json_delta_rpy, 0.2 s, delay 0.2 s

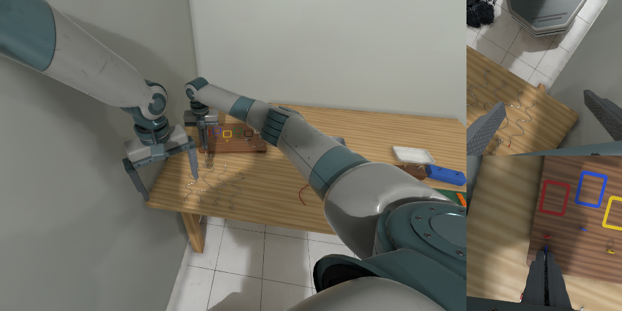R 772 -296 30, 0 0 -100, -47 -88 0, 2. L 515 -85 181, 0 0 -100, 0 100 0, 128. Camera 126 -45 640, 61 -37 -70, -52 -85 0

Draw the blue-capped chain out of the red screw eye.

{"right": {"position": {"x": -2.1, "y": -12.9, "z": 12.0}, "rotation": {"roll": 0.2, "pitch": 0.3, "yaw": -3.3}, "grip": 0.00}}
